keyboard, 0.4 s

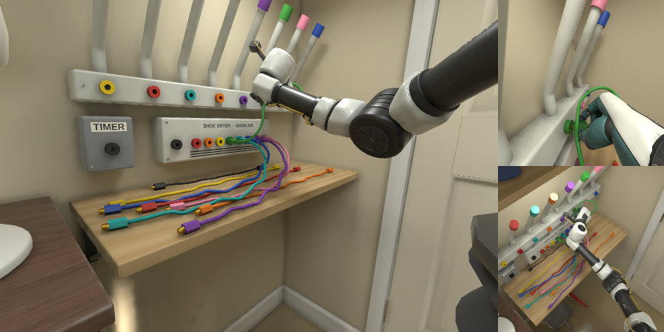R 68 -58 860, -34 59 73, 70 -35 62, 0, tips 6 39 123, 15 62 127, 6 45 63, -10 43 57, -22 42 51. Base. Camera 979, 1 20 98, 100 -3 0

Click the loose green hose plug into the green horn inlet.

> a8 f3 s1 i1 e3 j1 thumb -1 1 -1 index 0 -1 -1 ring 0 0 -1
